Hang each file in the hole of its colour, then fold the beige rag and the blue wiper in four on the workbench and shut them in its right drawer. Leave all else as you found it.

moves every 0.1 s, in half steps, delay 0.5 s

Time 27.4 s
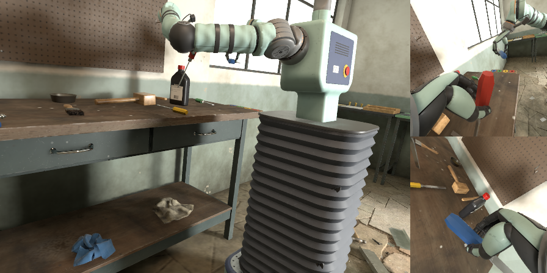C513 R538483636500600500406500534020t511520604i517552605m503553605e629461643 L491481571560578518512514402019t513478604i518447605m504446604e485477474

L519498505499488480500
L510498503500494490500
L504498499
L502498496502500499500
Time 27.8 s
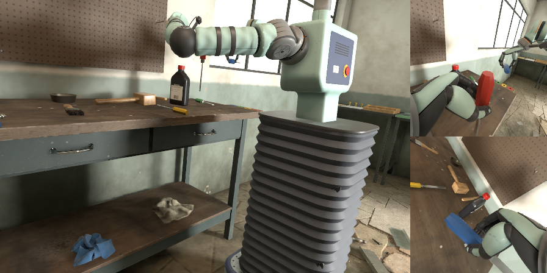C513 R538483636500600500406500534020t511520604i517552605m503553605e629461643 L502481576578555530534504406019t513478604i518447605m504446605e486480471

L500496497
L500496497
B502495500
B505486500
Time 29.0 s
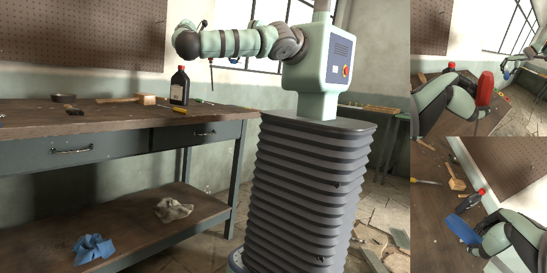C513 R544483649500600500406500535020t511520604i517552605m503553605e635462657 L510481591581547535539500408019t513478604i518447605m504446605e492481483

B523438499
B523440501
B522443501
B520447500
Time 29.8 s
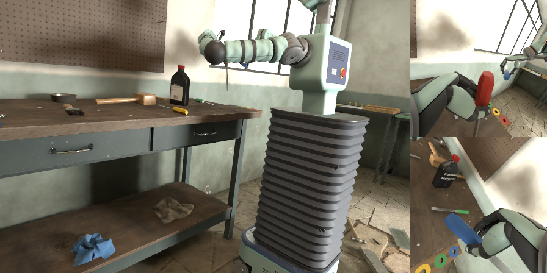C513 R568484701500600500406500535020t512520605i519552605m503552605e658462708 L534481643581547535539500408019t512478604i518447605m503446605e515481534

L502494486 B505487500
hold
hold
hold
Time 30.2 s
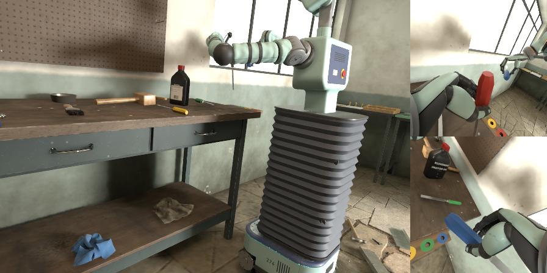C513 R575484719500600500406500535020t512520605i519552605m503552605e666462725 L542481660581547534539499408019t512478604i517447605m503446605e523481551

hold
hold
hold
hold
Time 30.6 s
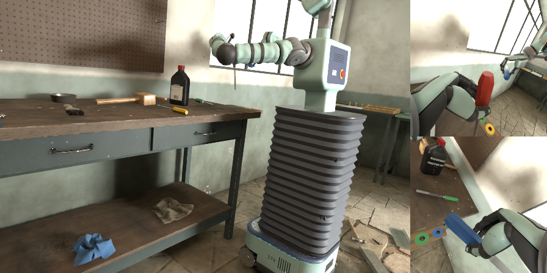C513 R577482719500600501406500534020t512520605i519552605m503552605e668461728 L543480661581547535539500408019t512478604i517447605m503446605e525481553

hold
hold
hold
L522498505506506501500
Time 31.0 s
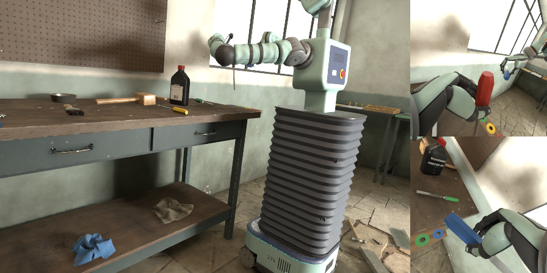C513 R577483721500600500406500535020t512520605i519552605m503552605e668462728 L543481662581547534539500408019t512478604i517447605m503446605e524481554

L546498512512516503500
L575498520521526504500
L600500523529534505500
L614508524532538505500
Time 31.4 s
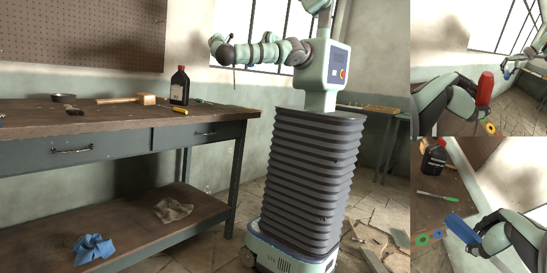C513 R577483720500600500406500535020t512520605i519552605m503552605e668461728 L543481661581547535539500408019t512478604i517447605m503446605e525481554

L614516524531536504500
L597530522524528501500
L572544517517520502500
L539558507
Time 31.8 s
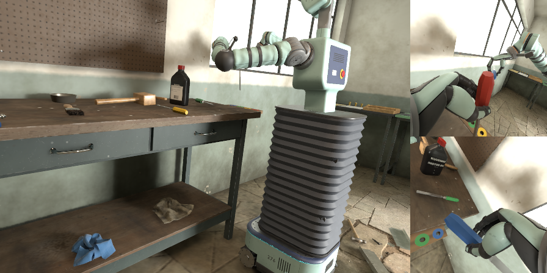C513 R577483720500600500406500535020t512520605i519552605m503552605e668461728 L558481665586544526521516404019t512478604i517447605m503446605e525490561

L517568502503504500500
L506566498
L503558498
L502540499
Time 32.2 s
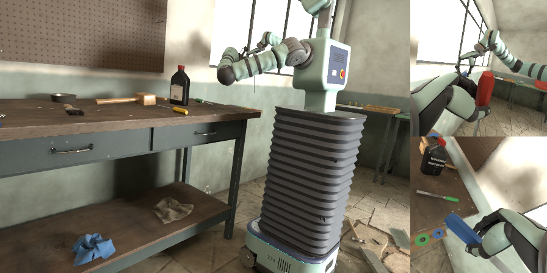C513 R577483720500600500406500535020t512520605i519552605m503552605e668461728 L578488669589542515500534406019t512478604i517447605m503446605e531505574

L503520500
L503508500
Rt503521494i498487495
hold
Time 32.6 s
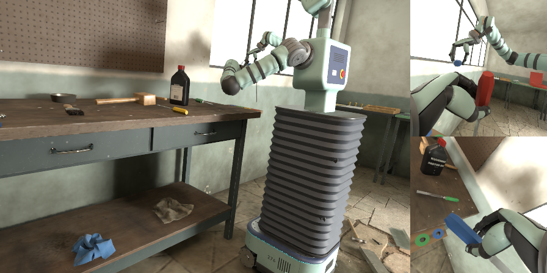C513 R577483720500600500406500535020t512520605i519552605m503552605e668461728 L580501670590542514498535406019t512478604i517447605m503446605e536513573

hold
hold
L503496500
L504496502
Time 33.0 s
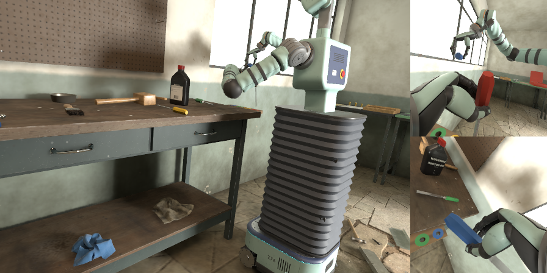C513 R577483720500600500406500535020t512520605i518552605m503552605e668461728 L580506670590542514498535406019t512478604i517447605m503446605e538517572

hold
hold
hold
L509500495501498504500
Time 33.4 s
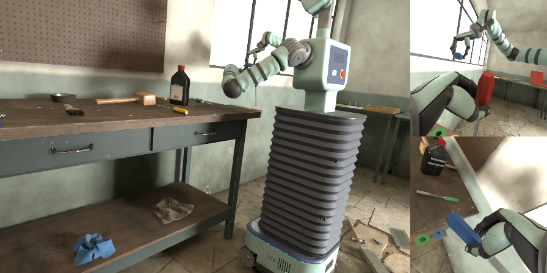C513 R577483720500600500406500535020t513520605i517552605m503552605e668461728 L580506670590542514498535406019t512478604i517447605m503446605e538516572

L515506493502498509500
L518510491503498510500
L521512491503496510500
Rt501521494m501493497 L519512492502496509500
L513512494
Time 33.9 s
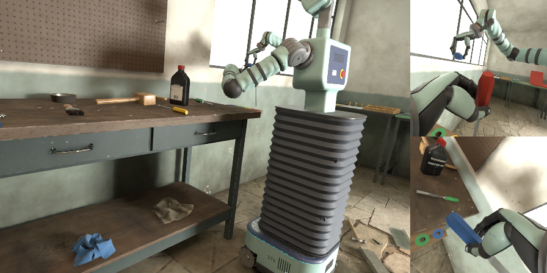C513 R577483720500600500406500535020t513520605i517552605m503552605e668461728 L580506670589543514498535406019t512478604i517447605m503446605e538516572

L507510492500500503500
L503506490
L499504486
L498502484
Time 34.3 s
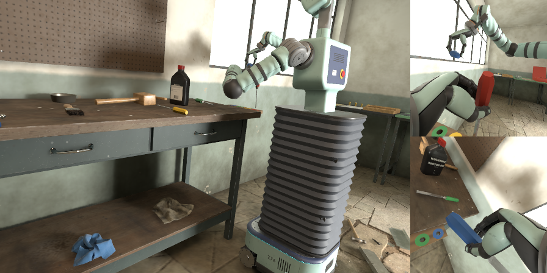C513 R577483720500600500406500535020t513520605i517552605m503552605e668461728 L583509668586548517498537407019t512478604i517447605m503446605e538517570

L501502494497500502500
L505500506492500503500
L508498517490500503500
L507498522487500503500
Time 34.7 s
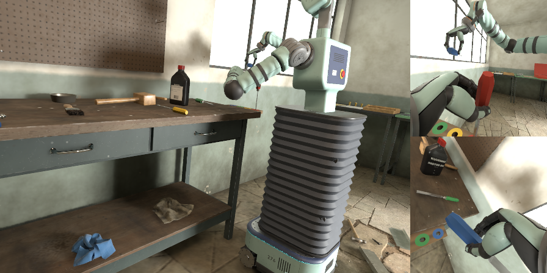C513 R577483720500600500406500535020t512520605i517552605m504552605e668461728 L584512666585550518498537407019t512478604i517447605m503446605e539518567

L509500521490500503500
L507498515492500503500
L505496506t503481494
hold
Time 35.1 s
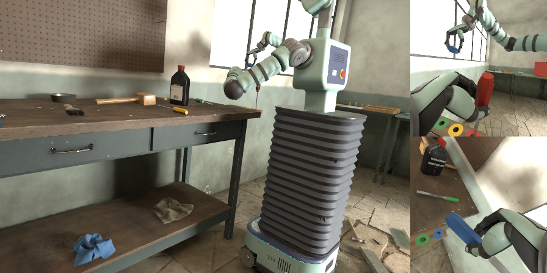C513 R577483720500600500406500535020t512520605i517552605m504552605e668461728 L584513666584552516498533406019t511478604i517447605m503445605e537516568

hold
hold
L505498506496500501500
L507500515491500502500
